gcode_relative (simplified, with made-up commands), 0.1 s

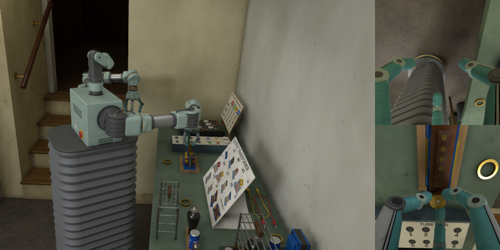R 585 -22 963, 0 -1 -100, -56 83 0, 21, tips 0 -18 146, 19 5 145, -12 13 145. L 399 401 1049, 1 0 -100, 100 0 1, 81, tips 0 48 146, 42 -25 146, -42 -24 147. Base. Camera -449 -1477 1779, 53 77 -36, 84 -54 8

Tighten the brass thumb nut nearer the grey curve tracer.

T1 G91 G1 X0.0 Y0.6 Z0.0 A0.5 B0.1 C-1.5 S5.6
T2 G91 G1 X0.0 Y0.0 Z0.0 A0.0 B0.0 C0.0 S80.5
